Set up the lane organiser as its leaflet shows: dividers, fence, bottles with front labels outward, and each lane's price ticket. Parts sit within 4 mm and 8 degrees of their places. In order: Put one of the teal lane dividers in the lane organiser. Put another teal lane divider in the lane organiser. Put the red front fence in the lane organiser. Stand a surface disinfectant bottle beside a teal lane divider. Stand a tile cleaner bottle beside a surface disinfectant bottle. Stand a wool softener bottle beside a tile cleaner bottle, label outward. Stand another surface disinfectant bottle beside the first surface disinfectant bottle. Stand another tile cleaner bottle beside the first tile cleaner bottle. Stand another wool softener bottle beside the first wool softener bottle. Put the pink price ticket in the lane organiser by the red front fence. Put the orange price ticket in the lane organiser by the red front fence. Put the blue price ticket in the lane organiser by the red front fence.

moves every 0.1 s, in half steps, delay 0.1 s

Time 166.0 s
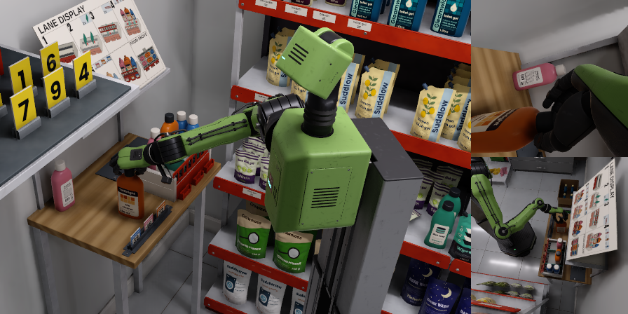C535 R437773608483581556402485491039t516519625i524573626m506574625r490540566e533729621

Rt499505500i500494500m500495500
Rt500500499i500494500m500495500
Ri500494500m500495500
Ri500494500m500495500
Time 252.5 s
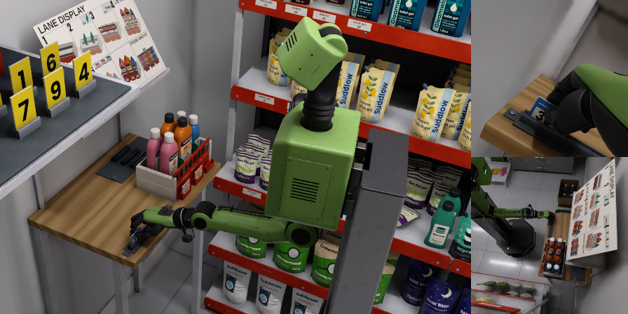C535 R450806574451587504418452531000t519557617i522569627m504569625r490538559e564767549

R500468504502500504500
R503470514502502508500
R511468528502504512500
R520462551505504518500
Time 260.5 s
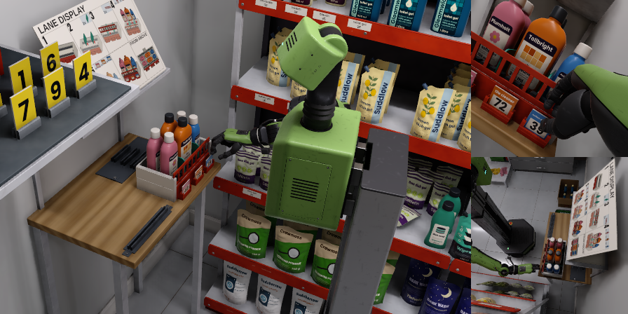C535 R506798671450587503417451525015t515540624i521572625m504568625r490538559e591726624

R502498496500498502500t500487501i502496500m503500500r500501506
R507490480496488502500t500477500i502504500m503508500
R511480460494476502500t500472500i502513500m502516500
R518470439490464504500t500476500i501518500m500519500r500502503
R523464425484458505500
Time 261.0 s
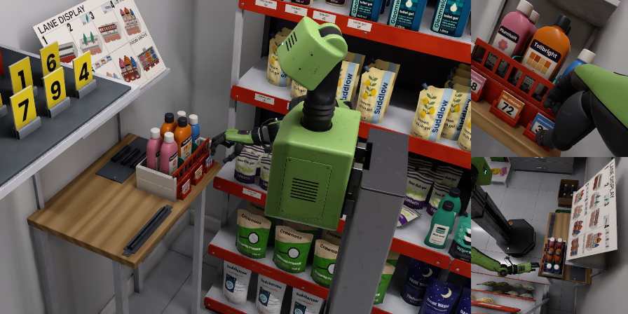C535 R507796667449586497415450519043t515519624i524577625m507576625r490539564e592723625

R525460421482456503500r500501501
R525460425482460503500
R522466439484466503500
R518474453486476501500
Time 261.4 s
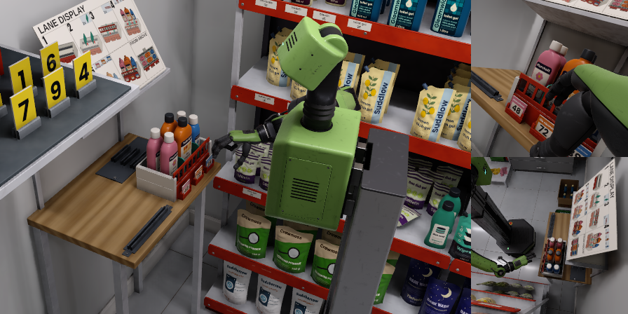C535 R512788650451583473414449500070t515504625i524589625m506589625r490540566e594714629

R509484472492486500500
hold
hold
hold
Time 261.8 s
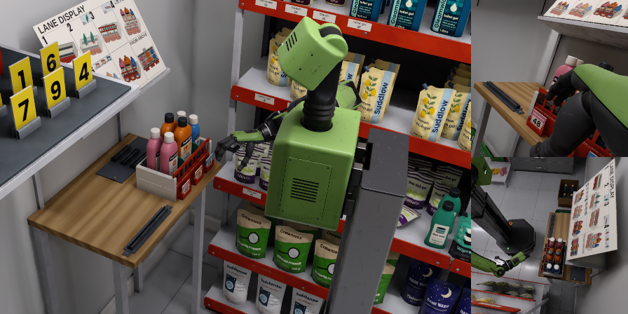C535 R514785644454581462415448493070t515504625i524589625m506589625r490540566e593711630

hold
hold
hold
hold
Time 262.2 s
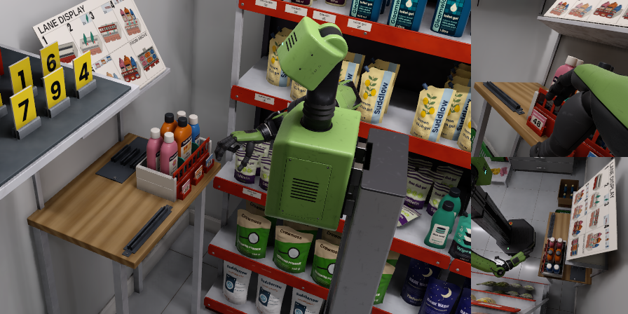C535 R514785644454580462415448493070t515504625i524589625m506589625r490540566e593711630

hold
hold
hold
hold
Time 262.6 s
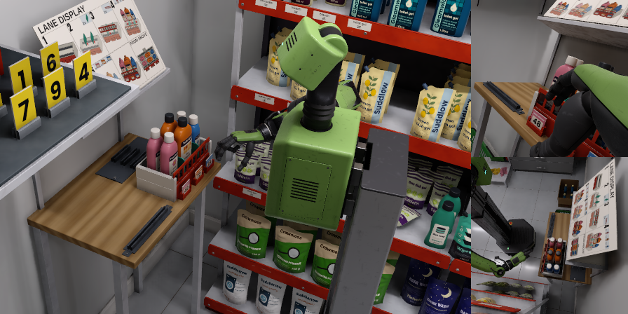C535 R514785644454580462415448493070t515504625i524589625m506589625r490540566e593711630

done
